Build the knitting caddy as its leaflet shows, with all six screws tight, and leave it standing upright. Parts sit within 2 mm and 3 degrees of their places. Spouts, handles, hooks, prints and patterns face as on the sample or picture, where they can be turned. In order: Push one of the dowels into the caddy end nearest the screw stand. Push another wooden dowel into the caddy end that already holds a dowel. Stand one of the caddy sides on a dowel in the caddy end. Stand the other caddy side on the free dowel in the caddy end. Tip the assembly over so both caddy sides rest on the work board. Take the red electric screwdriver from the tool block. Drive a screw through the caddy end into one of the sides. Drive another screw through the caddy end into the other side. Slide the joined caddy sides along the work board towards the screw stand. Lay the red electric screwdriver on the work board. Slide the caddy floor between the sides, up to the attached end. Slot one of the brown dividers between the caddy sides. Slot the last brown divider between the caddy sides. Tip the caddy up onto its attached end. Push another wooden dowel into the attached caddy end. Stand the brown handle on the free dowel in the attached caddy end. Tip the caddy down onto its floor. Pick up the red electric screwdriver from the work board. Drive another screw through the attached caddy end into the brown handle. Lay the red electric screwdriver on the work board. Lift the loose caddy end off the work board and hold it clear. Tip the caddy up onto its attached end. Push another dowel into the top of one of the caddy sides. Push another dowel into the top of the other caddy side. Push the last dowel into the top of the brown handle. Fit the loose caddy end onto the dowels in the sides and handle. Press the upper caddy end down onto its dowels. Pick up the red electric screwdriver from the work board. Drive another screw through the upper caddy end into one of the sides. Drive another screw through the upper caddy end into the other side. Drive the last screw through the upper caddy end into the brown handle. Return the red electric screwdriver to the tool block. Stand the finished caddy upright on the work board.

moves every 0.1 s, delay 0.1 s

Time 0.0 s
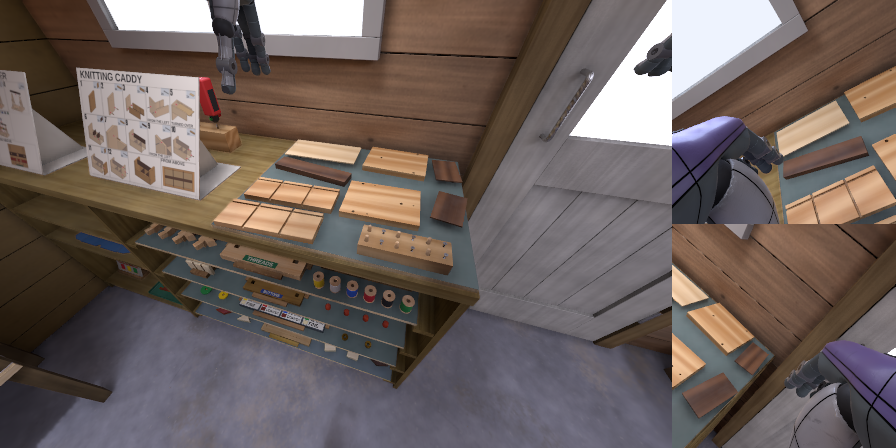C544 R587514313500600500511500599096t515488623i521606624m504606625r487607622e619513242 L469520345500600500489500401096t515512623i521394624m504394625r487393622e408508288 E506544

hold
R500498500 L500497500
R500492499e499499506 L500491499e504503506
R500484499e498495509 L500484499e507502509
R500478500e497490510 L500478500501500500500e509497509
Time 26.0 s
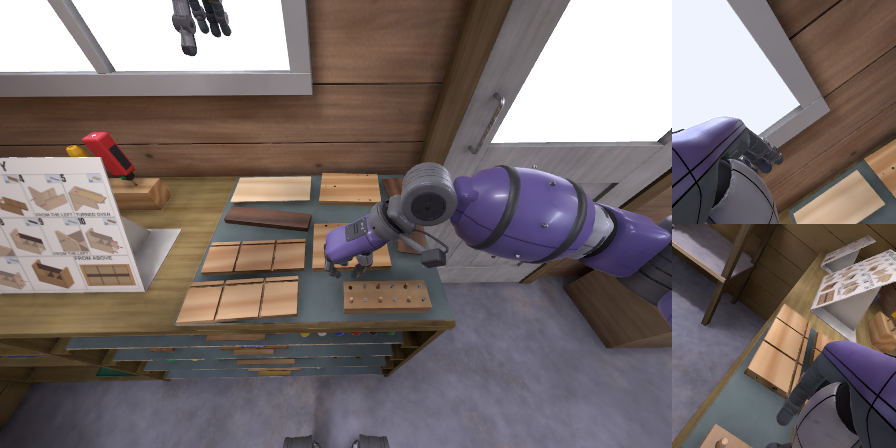C549 R507603301500600501400500498009t515530624i515563625m507543574r490540566e601557279 L456518349500600500500500400096t515512623i521394624m504394625r487393622e413523293 E500549

R505514488
R502514495
R501509499
hold
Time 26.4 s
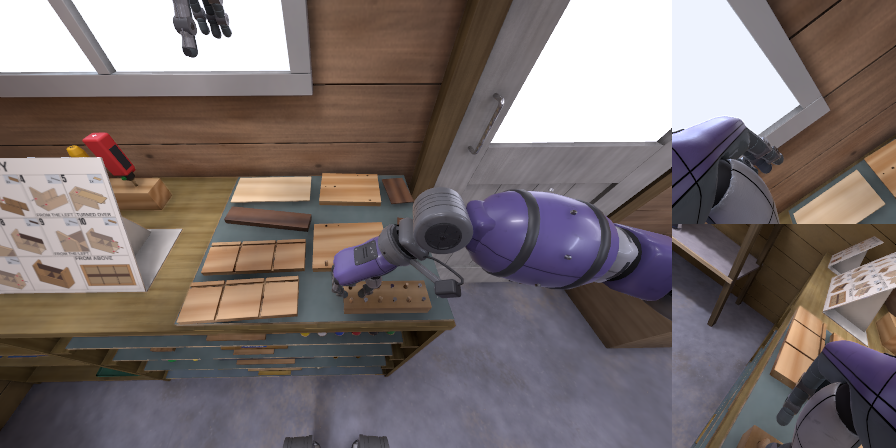C549 R509609297500600500400500498009t515530624i515563625m507543574r490540566e603559277 L456519349500600500500500400096t515512623i521394624m504394625r487393622e413523293 E500549

hold
hold
R500502500
R499505501
R499509501
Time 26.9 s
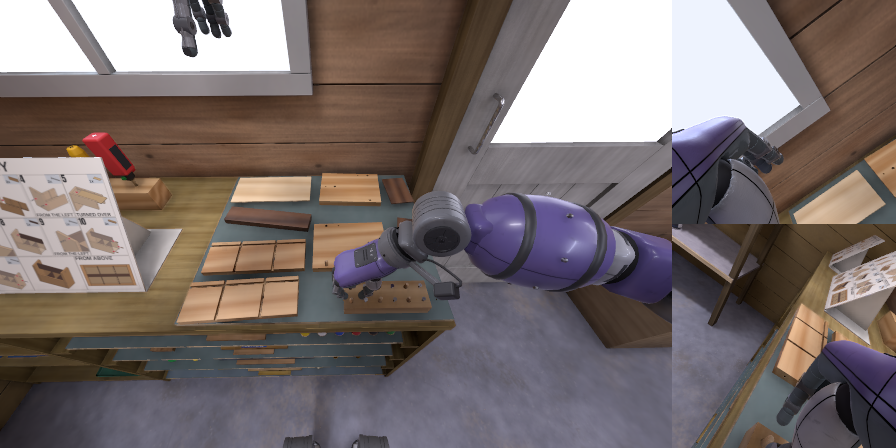C549 R509610297500600500400500498009t515530624i515563625m507543574r490540566e603560277 L456519349500600500501500400096t515512623i521394624m504394625r487393622e413523293 E500549

R500511500
R500510500
R500507501
R500504501
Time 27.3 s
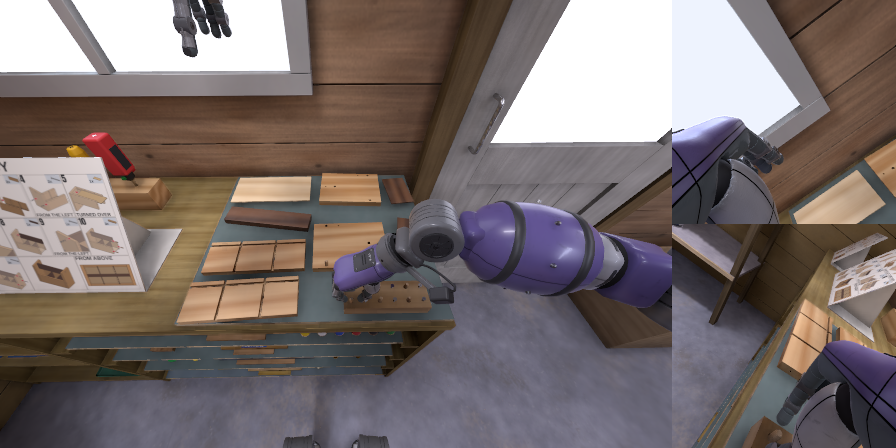C549 R509614297500600500400500498009t515530624i515563625m507543574r490540566e602561276 L456519349500600500500500400096t515512623i521394624m504394625r487393622e413523293 E500549

hold
hold
hold
hold
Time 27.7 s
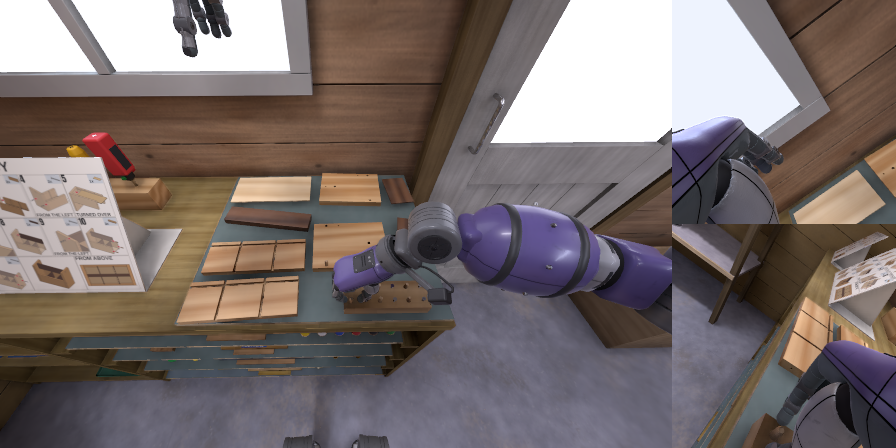C549 R509615297500600500400500498009t515530624i515563625m507543574r490540566e602562276 L456519349500600500500500400096t515512623i521394624m504394625r487393622e413523293 E500549

Rt500504500i500496500
hold
Ri500496500
Rt500503500i501496500
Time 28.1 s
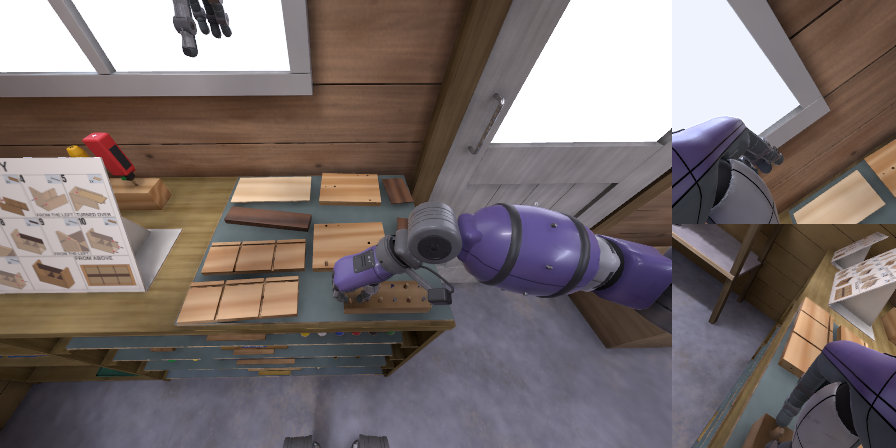C549 R509615297500600500400500498004t515533624i516560625m507543574r490540566e602562276 L456519349500600500500500400096t515512623i521394624m504394625r487393622e413523293 E500549

Rt500503500i501496500
Ri501496500
Rt500503500i500496500
Rt500503500i499500500
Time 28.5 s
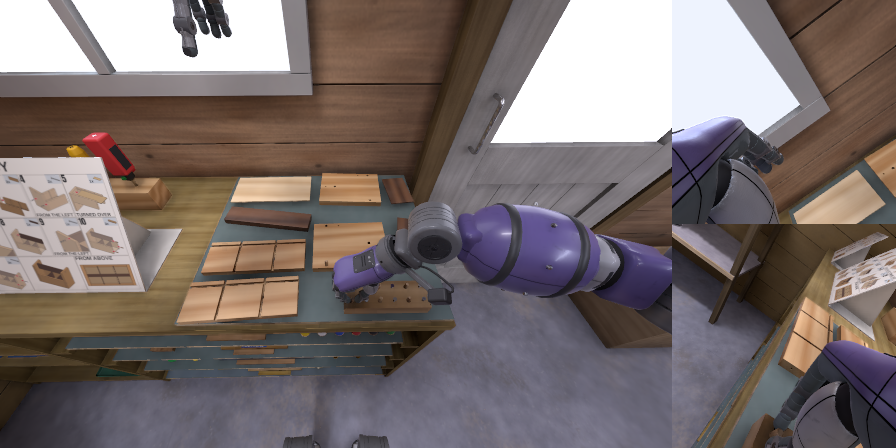C549 R509615297500600500400500498000t515535624i516557626m506543574r490540566e602562276 L456519349500600500500500400096t515512623i521394624m504394625r487393622e413523293 E500549

Rt500501500i500497499
Rt500503499i501495498m500500497r500500498
Ri501494498r500500497
Rt500505499m500500497
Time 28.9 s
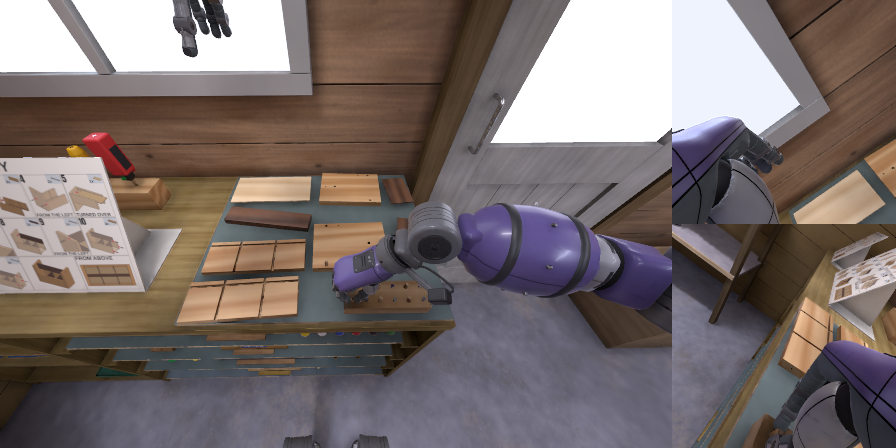C549 R509614297500600500400500498000t515536624i516556625m507544573r490540565e602562276 L456519349500600500500500400096t515512623i521394624m504394625r487393622e413523293 E500549

Rm500500497r500500497
Rm500500497
Ri501495499m500500497r500501498
Rr500501498
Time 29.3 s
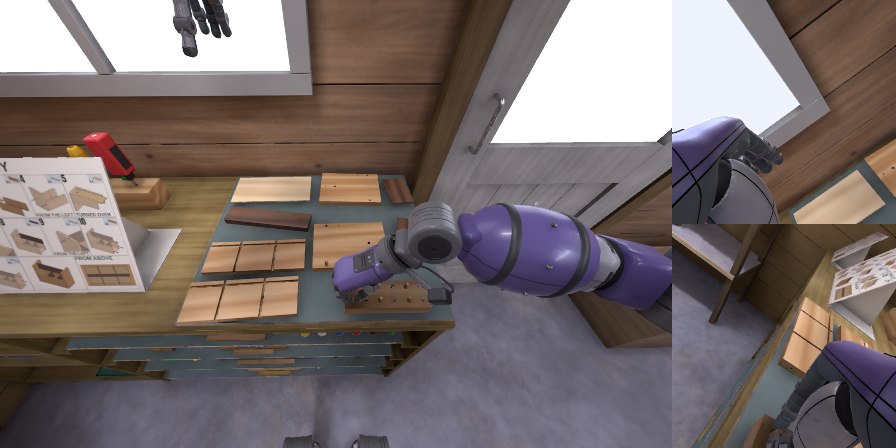C549 R509615297500600500400500498000t515536624i516556625m507544569r490540561e602562276 L456519349500600500501500400096t515512623i521394624m504394625r487393622e413523293 E500549

hold
hold
hold
hold
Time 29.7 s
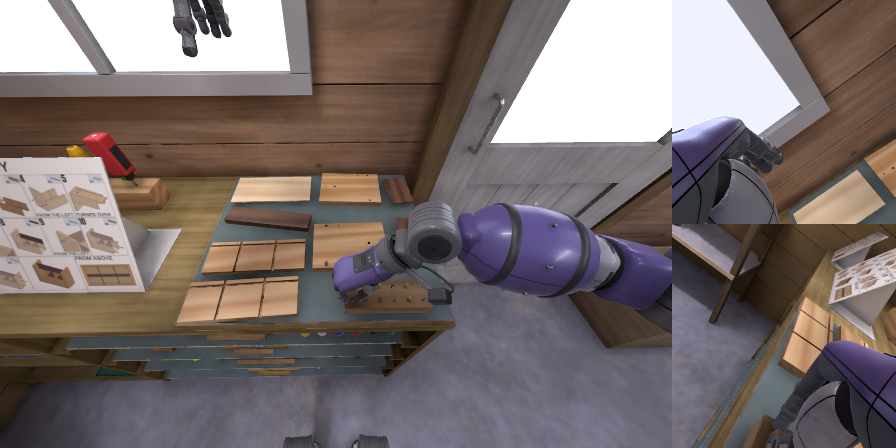C549 R509614297500600500400500498000t515536624i516556626m507544568r490541560e602562276 L456519349500600500500500400096t515512623i521394624m504394625r487393622e413523293 E500549

R500498500
R500494500
R499490503
R498488508
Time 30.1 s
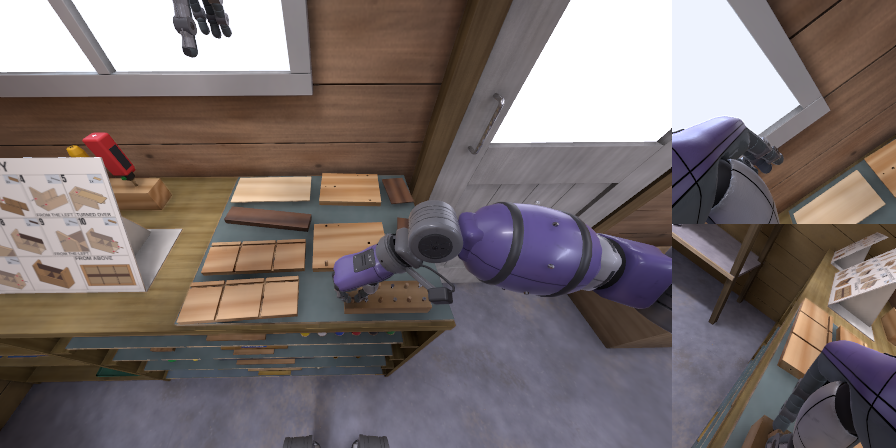C549 R509613297500600500400500498000t515536624i516556626m507544568r490541560e602561276 L456519349500600500500500400096t515512623i521394624m504394625r487393622e413523293 E500549

R495489519
R492491530
R489495540
R487497547
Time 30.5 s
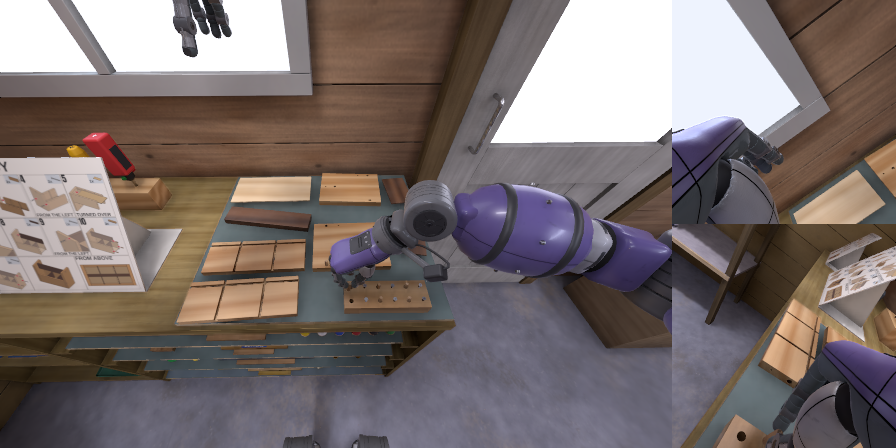C549 R506608307500600500400500498000t515536624i516555626m507544568r490541560e597560283 L456519349500600500501500400096t515512623i521394624m504394625r487393622e413523293 E500549

R486497549e472496523
R487497549e471495523
R487498549e468496521
R486498550
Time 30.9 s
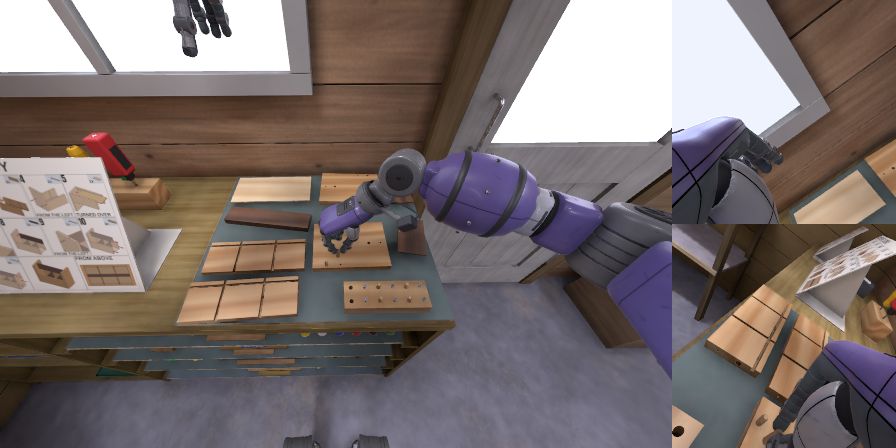C549 R500607328500600500400500497000t515536624i516555626m507544568r490541560e583558292 L456519349500600500501500400096t515512623i521394624m504394625r487393622e413523293 E500549

R487498547
R489502543
R492506533
R495510522
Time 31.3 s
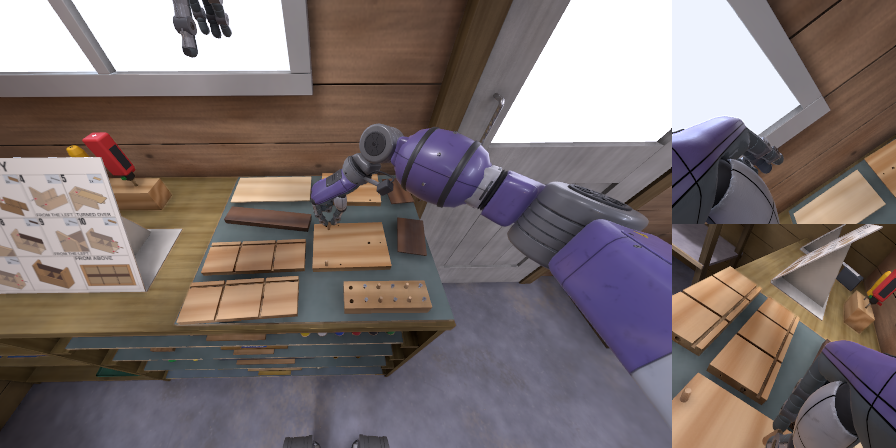C549 R495607347500600499400500497000t515536624i516555626m507544568r490541560e568557298 L456519349500600500501500400096t515512623i521394624m504394625r487393622e413523293 E500549

R498511511
R499510504
R500506501
hold
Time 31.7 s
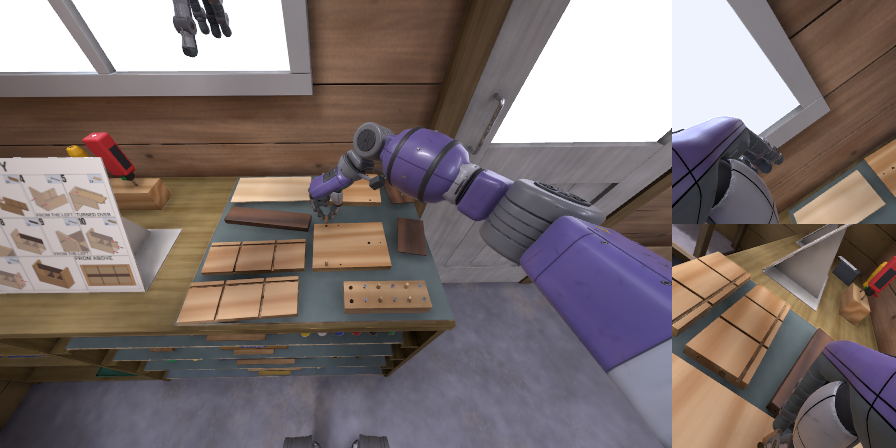C549 R493612351500600500400500497000t515536624i516555626m507544568r490541560e564559299 L456519349500600500500500400096t515512623i521394624m504394625r487393622e413523293 E500549

hold
hold
R500502500
R500504501
R500506501t501505498m500500499
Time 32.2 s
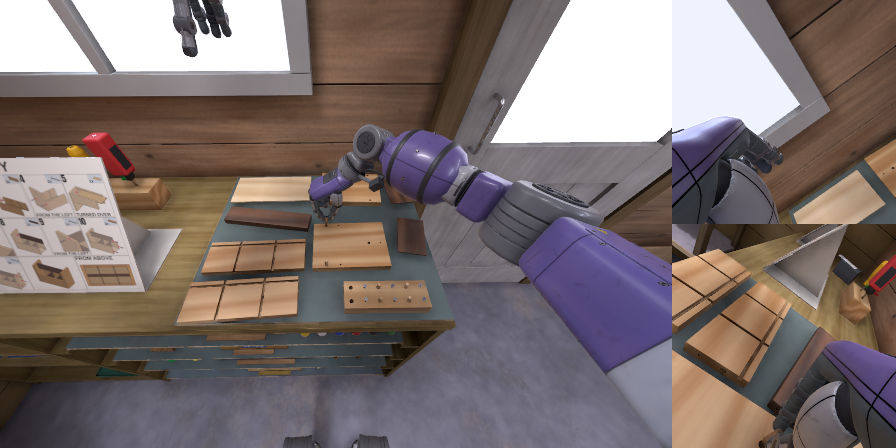C549 R494612352500600500400500498000t515536624i516555626m507544568r490541560e564559299 L456519349500600500500500400096t515512623i521394624m504394625r487393622e413523293 E500549

R499506500
R499505500
R500504500
hold
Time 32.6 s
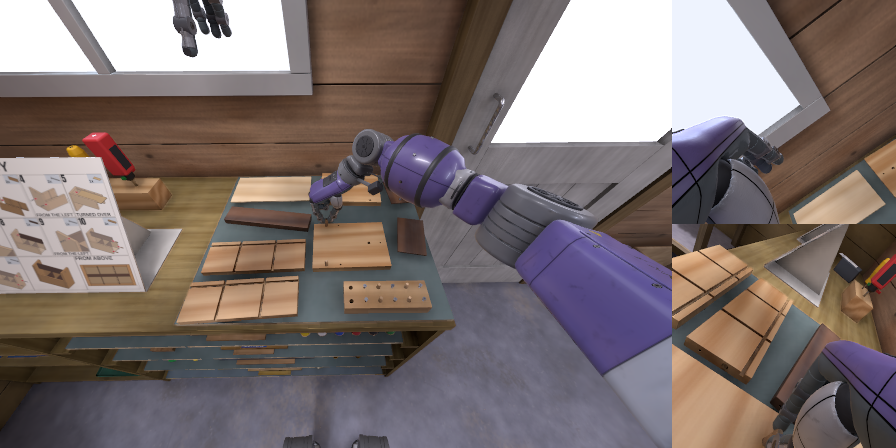C549 R493614352500600500400500498000t515537624i516556626m507544567r490541560e563560299 L456519349500600500501500400096t515512623i521394624m504394625r487393622e413523293 E500549

hold
hold
Rt501503499i500496498
Rt500501500i500498500
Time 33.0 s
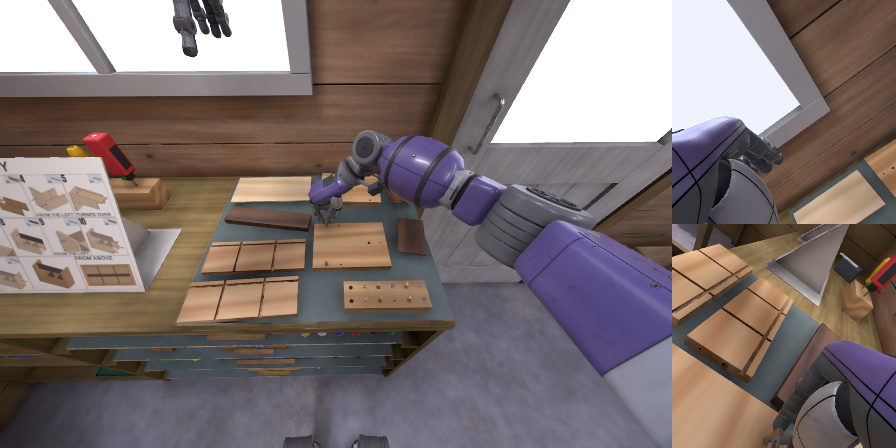C549 R493615352500600500400500498000t515537624i516556626m507544567r490541560e563560299 L456519349500600500500500400096t515512623i521394624m504394625r487393622e413523293 E500549

Rt500499500i500501500
hold
Rt500498500i500502500
Rt500497500i500502500
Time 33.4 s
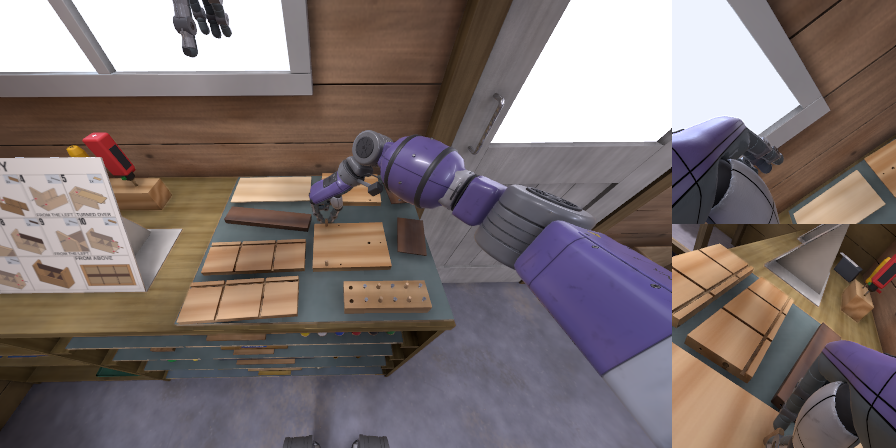C549 R493615352500600500400500498000t515536624i516557626m507544567r490541560e563560299 L456519349500600500500500400096t515512623i521394624m504394625r487393622e413523293 E500549

Rt500496500i500504500
Rt500498500
Ri499504500m500500502r500499502
Rm500500505r500499504
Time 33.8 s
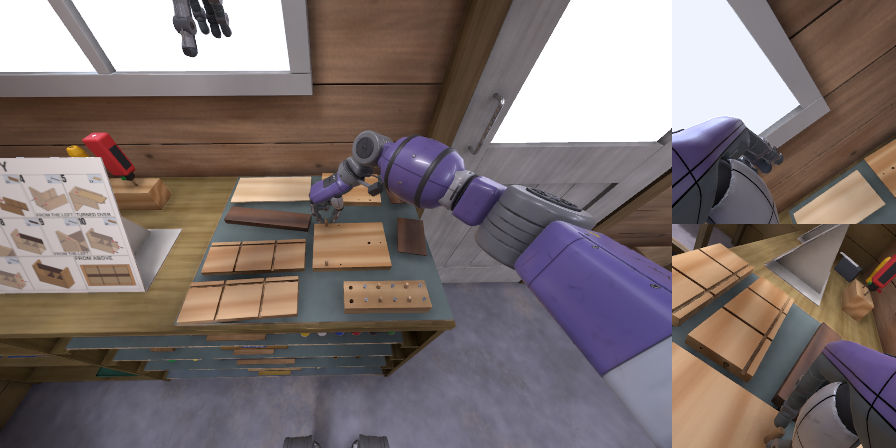C549 R493615352500600500400500498005t515532624i516561626m507544567r490541560e563560299 L456519349500600500501500400096t515512623i521394624m504394625r487393622e413523293 E500549

Rt500499500r500499505
Rm500500505r500500504
Rm500500502
R500497500m500500502
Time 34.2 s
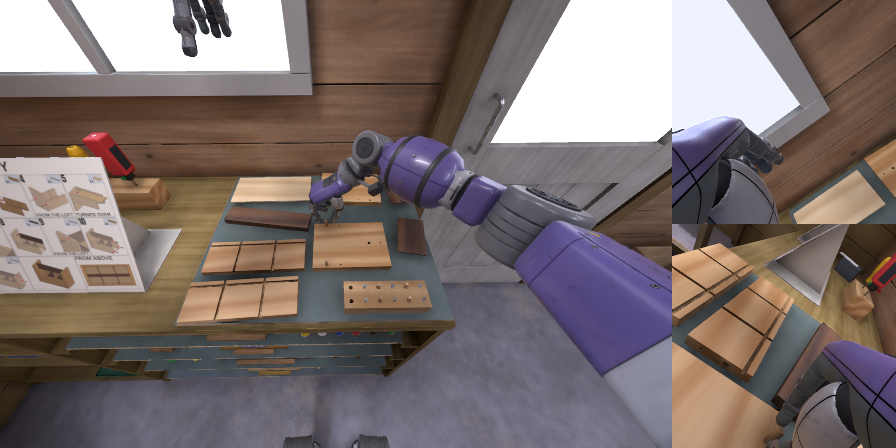C549 R493615352500600500400500498006t515532624i515563626m507543573r490540565e563560299 L456519349500600500500500400096t515512623i521394624m504394625r487393622e413523293 E500549

R500494500r500500501
R504490500
R507488500
R509491500
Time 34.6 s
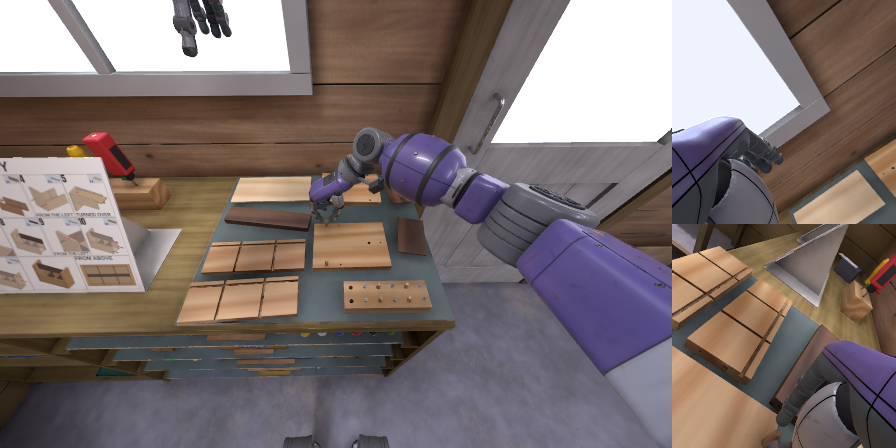C549 R495612352500600500400500498006t515532624i515563626m507543574r490540566e565559299 L456519349500600500500500400096t515512623i521394624m504394625r487393622e413523293 E500549

R509495499
R505498499
hold
hold
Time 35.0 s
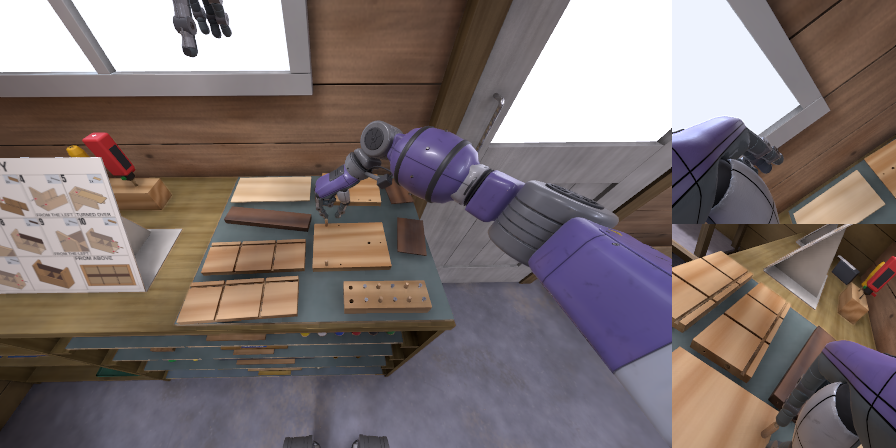C549 R497610352500600500400500498006t515532624i515563626m507543574r490540566e567558298 L456519349500600500500500400096t515512623i521394624m504394625r487393622e413523293 E500549

R500502500
R500504500
R500507500e499500501
R500509500
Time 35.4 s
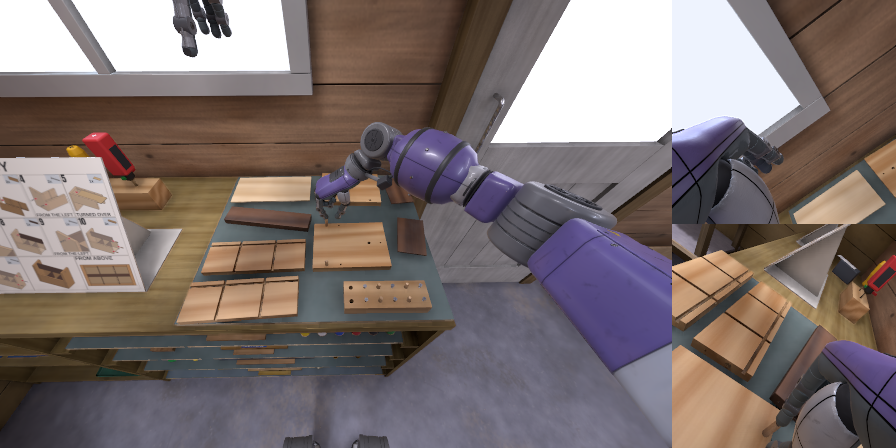C549 R497611351500600500400500498006t515532624i515562626m507543574r490540566e567558298 L456519349500600500501500400096t515512623i521394624m504394625r487393622e413523293 E500549

R501510500
R501513500
R502515500i500501500
R502516500
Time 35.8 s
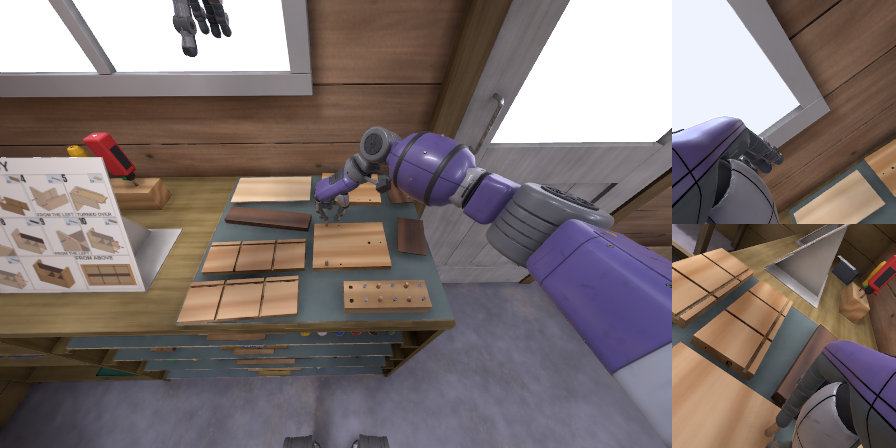C549 R496613352498600501400498498005t515532624i516561625m507543574r490540566e567559298 L456519349500600500500500400096t515512623i521394624m504394625r487393622e413523293 E500549

R503516500
R504515500i499503501
hold
Ri499505502
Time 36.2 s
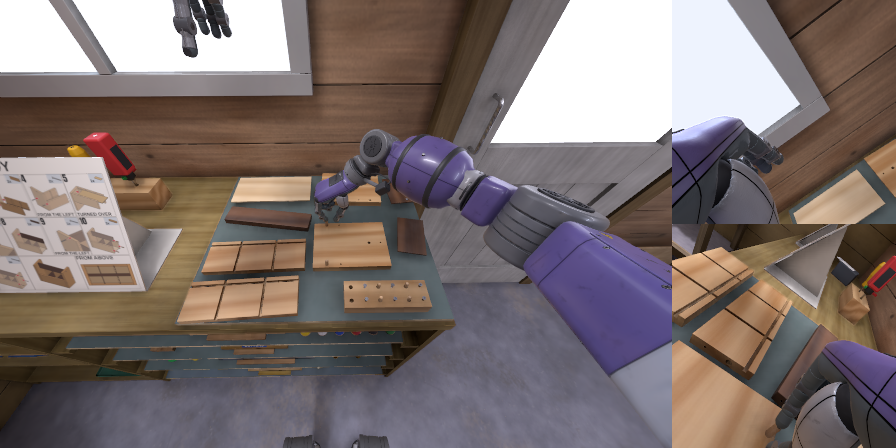C549 R496614352498600501400498497005t515531624i516560624m507544574r490540566e566560299 L456519349500600500500500400096t515512623i521394624m504394625r487393622e413523294 E500549

hold
Ri499505502
R504514500i499506502
hold
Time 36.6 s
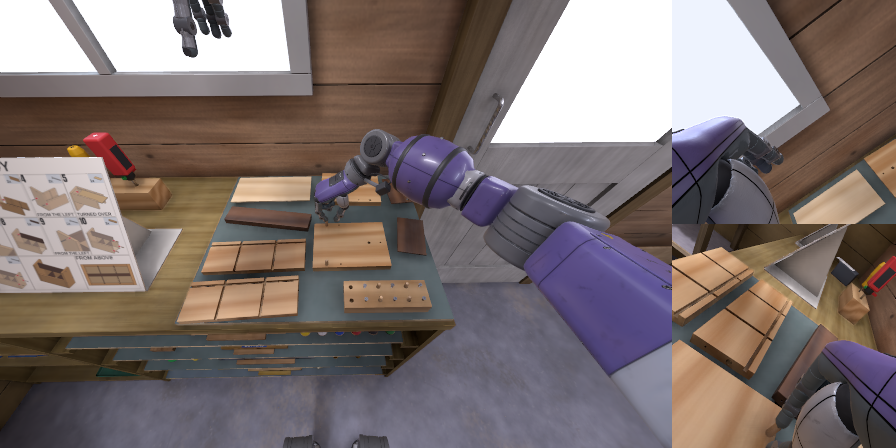C549 R496614352498600501400498497005t515531624i516560625m507544574r490540566e566560298 L456519349500600500501500400096t515512623i521394624m504394625r487393622e413523294 E500549

Ri499507502
R504513500
R504508500
R503502500i498508502
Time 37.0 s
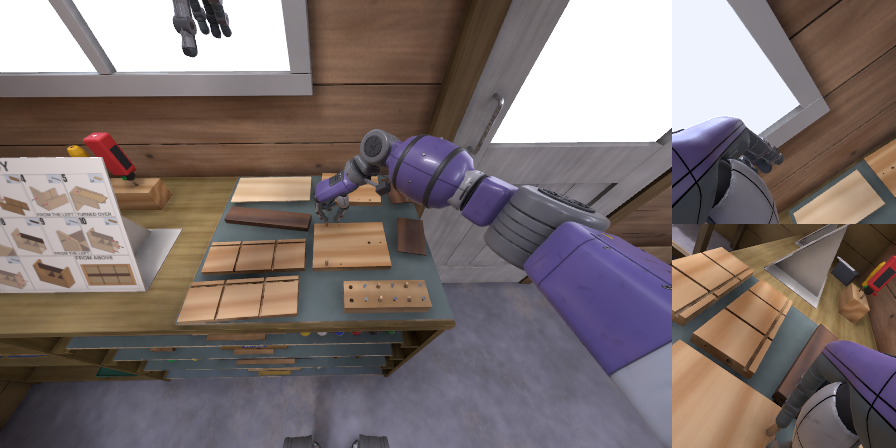C549 R497614352498600501400498497006t515531624i515562625m507544574r490540566e567560298 L456519349500600500501500400096t515512623i521394624m504394625r487393622e413523293 E500549

R502493500
R501484500
R500480500i500499500
R500484500i501495499
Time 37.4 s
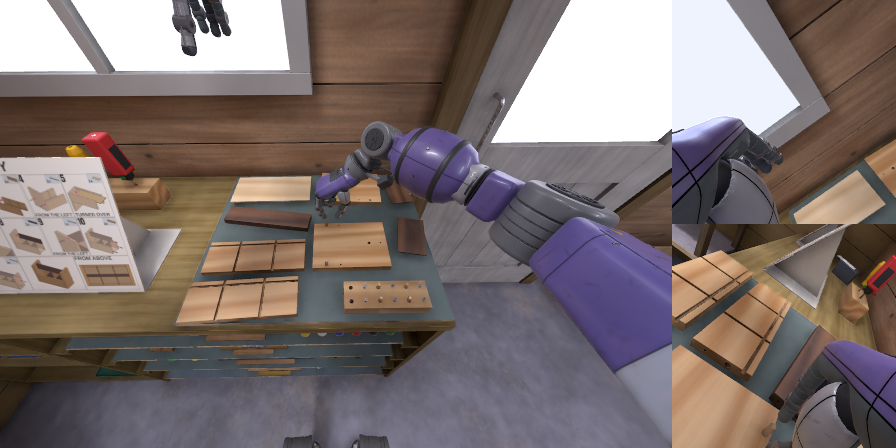C549 R497608352500600501400500498009t515531624i514568627m507544574r490540566e568557299 L456518349500600500500500400096t515512623i521394624m504394625r487393622e413523293 E500549

hold
R500498500
hold
hold
R505496498500502500500 L500508501t500498501i500502501m500503500r500503500e495500497
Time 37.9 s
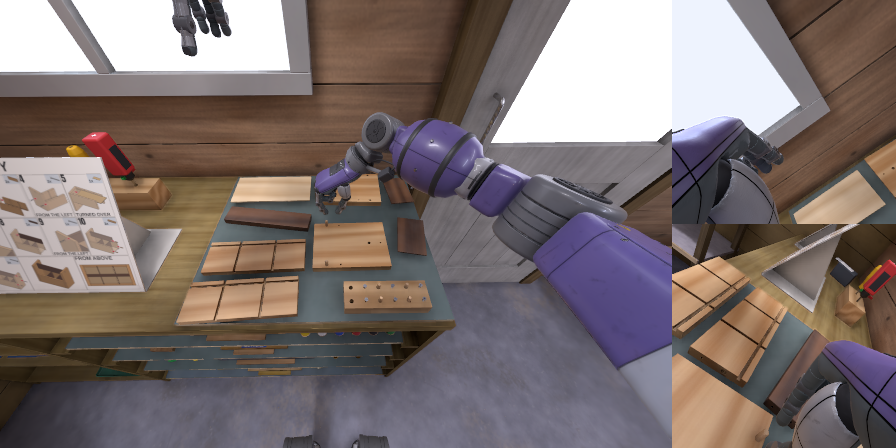C549 R497606351500600500400500498007t515531624i515563626m507544574r490540566e568556299 L456519349500600500500500400096t515512623i521394624m504394625r487393622e413523293 E500549

R511490495500505500500 L499517502500501500500t500492501i500508501m500508500r500508500e488503493
R519482490500509500500 L499529503t500489501i500511501m500512500r500512500e483506490
R527475486499512500500e540488488 L498541505500502500500t500488500i500513500m500512500r500512500e482516490
R533468484500514500500e545483484 L498549506500502500500t500488500i500511500m500512500r500512500e484525491
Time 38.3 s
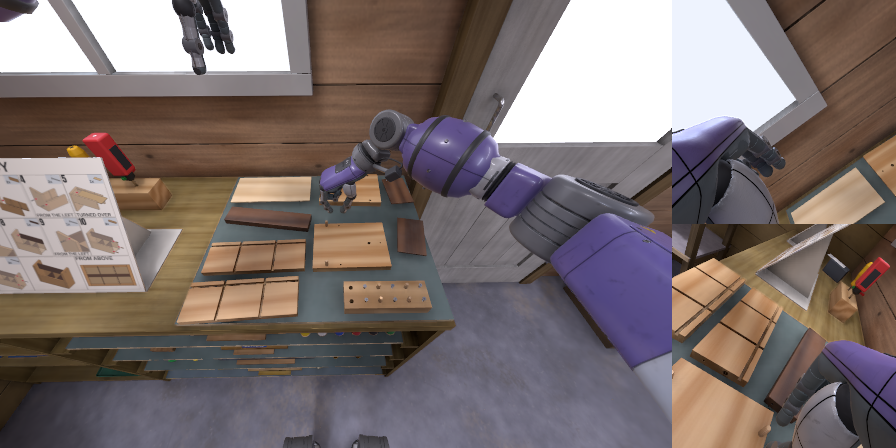C549 R503601349500600501400500507007t515531624i515563626m507544574r490540566e580553295 L456528351500600500499500400084t515503624i521404626m504403625r488403622e407526289 E500549

R534467483500515500500e544483481 L498553506500502500500t500490501i500505501m500503500r500506500
R536466483499516500500e541483478 L497554506500502500500t500497500i500501500m500501500r500501500
R535467483499515501500e537483476 L497553506500503500500t500497500i500501500m500501500r500502500
R535467483499515501500 L498552506t500485499i500509500m500506500
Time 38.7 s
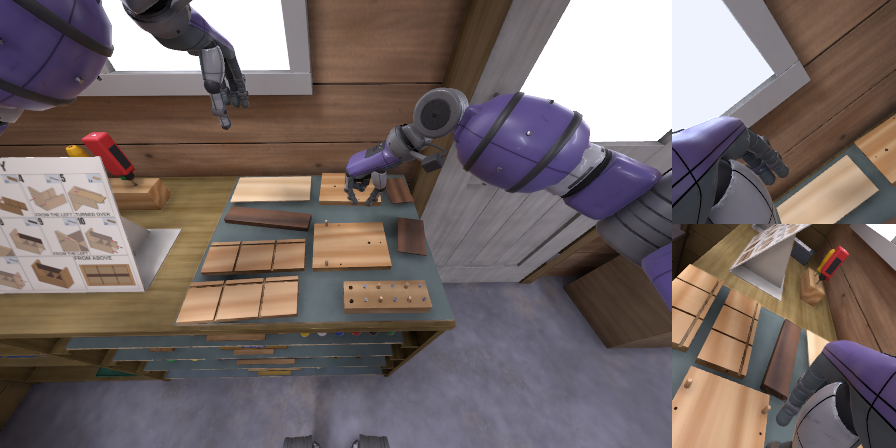C549 R518586342500600501405500530007t515531624i515563626m507544574r490540566e598546286 L455550353500600500496500400068t515493625i521411626m504410625r488410622e402538285 E500549

R536467483499516500500 L498554506500502500500t499500500i500500499m500502500r500502500e495531491
R535467483499515499500 L498552506500503499500t500496500i500503500m500503500r500501500e497530491
R536466482499515500500 L497554507t500508500i500497500m500499500e496525490
R535465482500515500500 L497553507500502500500i500499500m500501500
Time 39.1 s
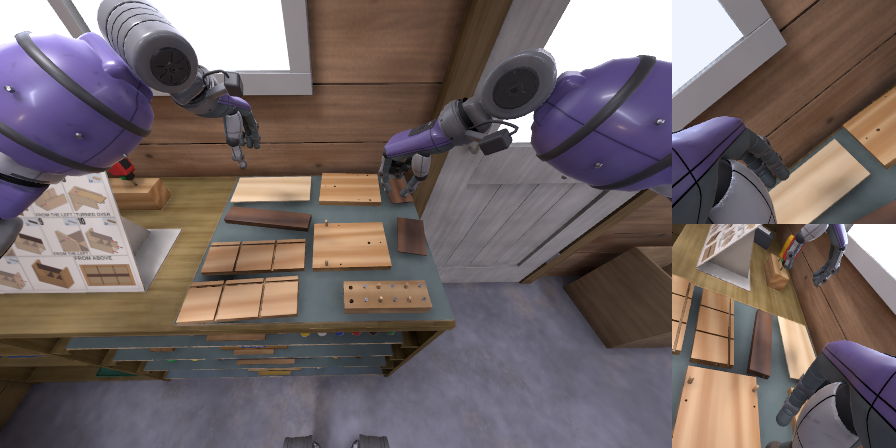C549 R533572334500600500414500551007t515531624i515563626m507544574r490540566e611538274 L454573356500600500492500400059t515488625i521415625m504414625r488413622e400550281 E500549

R535466483500516500500 L498554506500502500500m500499500
R535467483499516500500 L498553506500502500500m499500500
R535468483499515500500 L498552506501502500500m499500500
R533469484499514500500 L498550505501502500500m500501500
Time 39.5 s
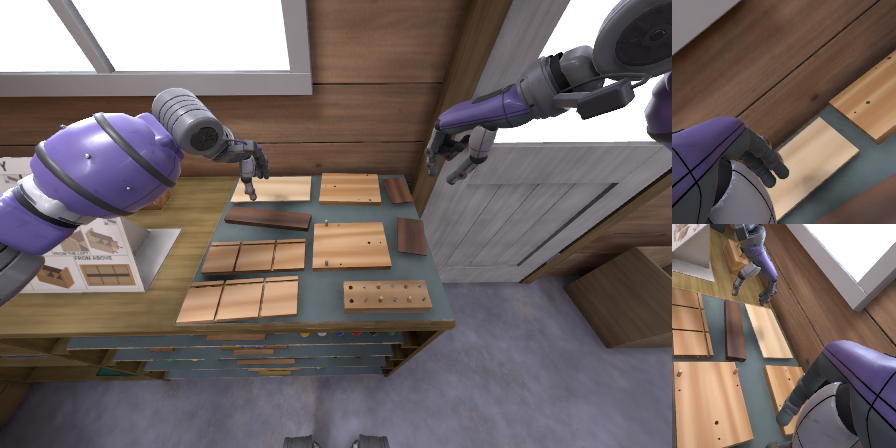C549 R549557327500600500428499569007t515531624i515563626m507544574r490540566e619532261 L453595359500600499489499401064t515493624i521414625m504413625r488413622e400559278 E500549

R530471486500513500500 L498547503m501500500
R522479490500509500500 L499533501
R514487493499506499500 L500522500e502505498
R507493497 L500512500
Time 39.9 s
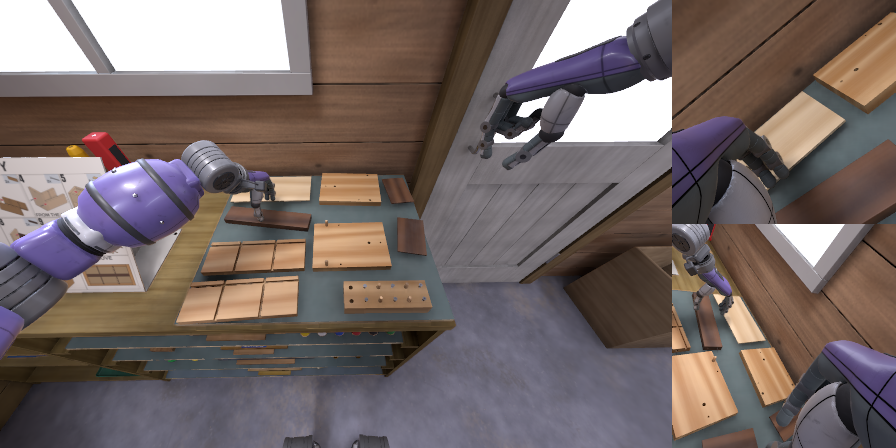C549 R560546321500600501441499581007t515531624i515563626m507544574r490540566e622529254 L452613360500600500488500401064t515493624i521414625m504413625r488413622e402565276 E500549

R502498499500501500500 L500503501
hold
hold
hold
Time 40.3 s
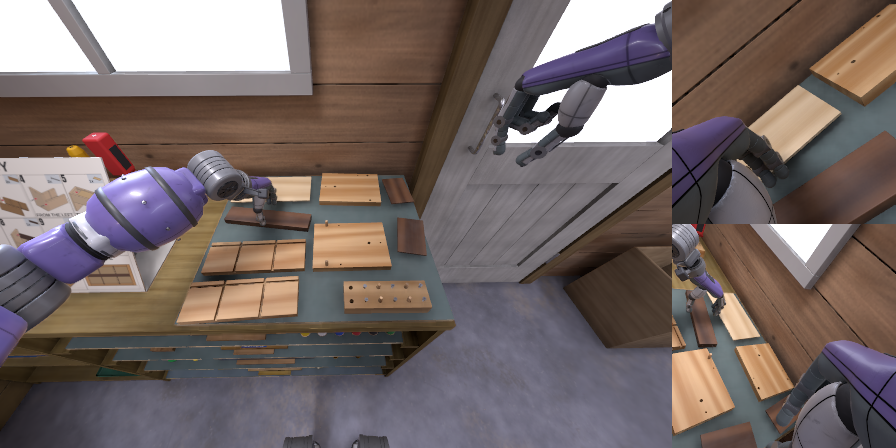C549 R561545321500600500442499582007t515531624i515563626m507544574r490540566e623529253 L452615360500600500488500401064t515493624i521414625m504413625r488413622e402565276 E500549

hold
L500503500
L500508500
L500513500
L500515500
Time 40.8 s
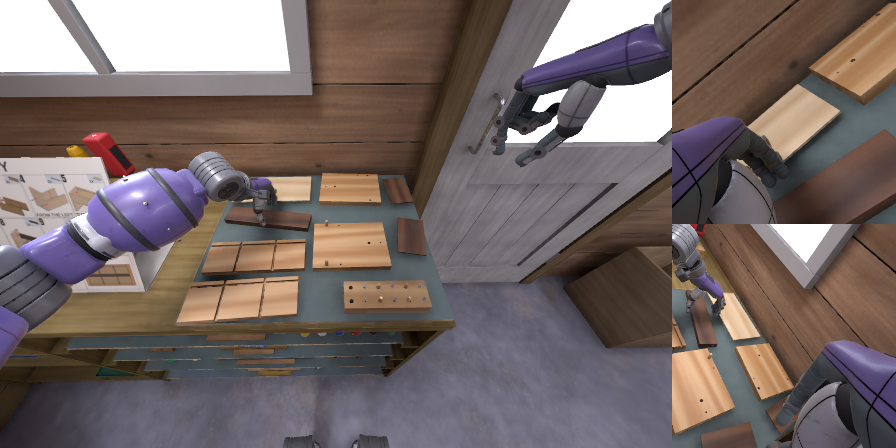C549 R561545321500600500442500582007t515531624i515563626m507544574r490540566e623529253 L452617360500600500488500401064t515493624i521414625m504413625r488413622e403566276 E500549

L500514499
L500510500
L500505500
hold
